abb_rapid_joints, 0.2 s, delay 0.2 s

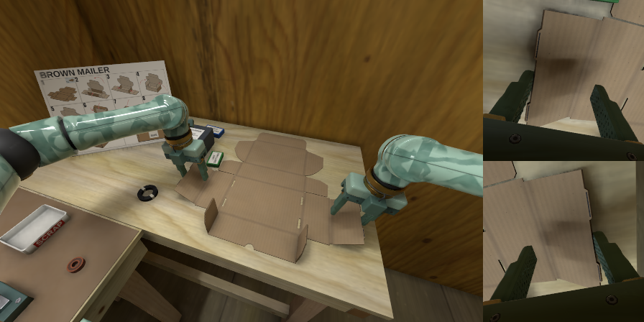R joints 97 41 -100 102 114 -86 88, 490 -167 46, 3 12 -99, -5 -99 -12, 65. L joints 84 53 -82 94 118 -99 69, 510 278 46, 0 -13 -99, -4 -99 13, 65. Torso joints 318. Base. Head 16 42. Camera 154 23 480, 71 20 -68, 28 -96 0
T_ROB_R: MoveAbsJ [96.6,41.2,-100.2,101.9,114.1,-86.2,88.3], vmax, fine, tool0;
T_ROB_R: g_MoveTo 64.8;
T_ROB_L: MoveAbsJ [84.0,52.9,-82.3,94.5,117.6,-99.0,68.7], vmax, fine, tool0;
T_ROB_L: g_MoveTo 64.7;
Set_torso [317.7];
Set_base [0.0,0.0,0.0];
Set_head [16.1,42.4];

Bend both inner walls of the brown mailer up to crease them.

T_ROB_R: MoveAbsJ [96.4,48.4,-99.6,105.4,114.8,-86.3,84.0], vmax, fine, tool0;
T_ROB_R: g_MoveTo 64.0;
T_ROB_L: MoveAbsJ [84.5,50.3,-83.3,99.5,116.9,-97.8,75.7], vmax, fine, tool0;
T_ROB_L: g_MoveTo 63.7;
